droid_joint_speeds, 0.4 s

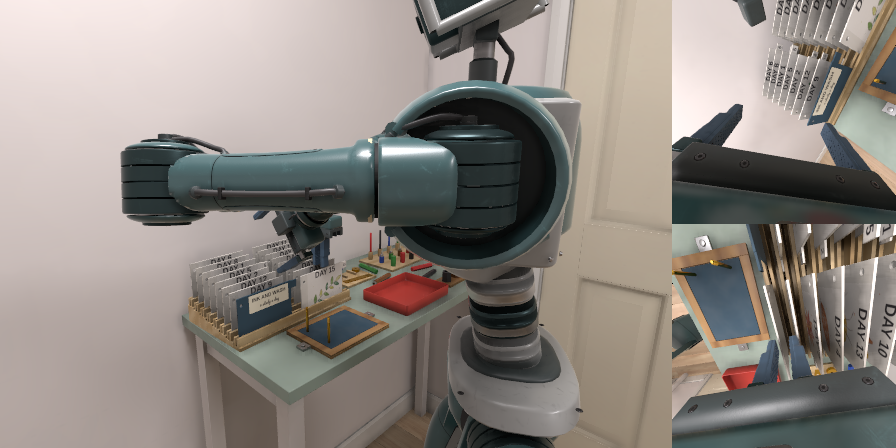R joints 108 66 -124 122 -93 71 -10, 372 -288 132, 0 -1 -100, 90 -43 1, 17. L joints 89 10 -100 125 28 -85 6, 407 -85 236, 75 -35 -57, -51 25 -82, 110. Torso joints 480. Base. Camera 62 627 452, 27 -93 -23, -96 -28 -1

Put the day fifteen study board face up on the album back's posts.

[-0.09, -0.03, -0.03, -0.03, -0.07, -0.08, 0.02, 1.00, -0.03, -0.13, 0.00, -0.03, 0.00, -0.09, 0.05, 0.00, 0.001, 0.000, 0.000, 0.000]
